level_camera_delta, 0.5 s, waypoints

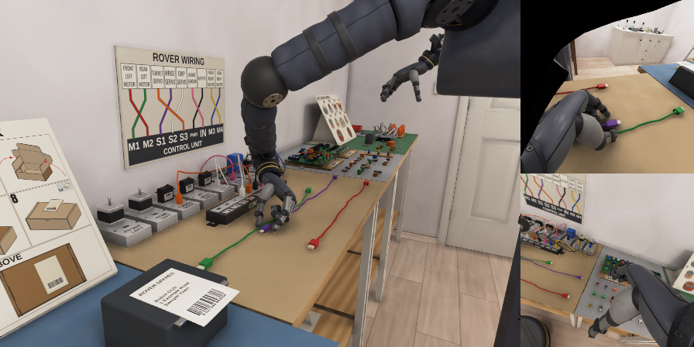R 492 45 1247, -19 94 -28, -84 0 55, 96, tips 15 -12 123, 21 106 124, 4 106 125, -13 107 122, -28 104 102. L 23 318 756, -37 72 -59, -85 0 53, 15, tips 15 -26 124, 15 -68 126, 6 -43 74, -10 -41 66, -22 -39 60. Base. Camera 335, 0 25 97, 100 -2 0

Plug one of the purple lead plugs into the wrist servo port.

Rr500500500 L500503500499501501499t500498501i500502500m500500500r500500500l500500500 B500500500
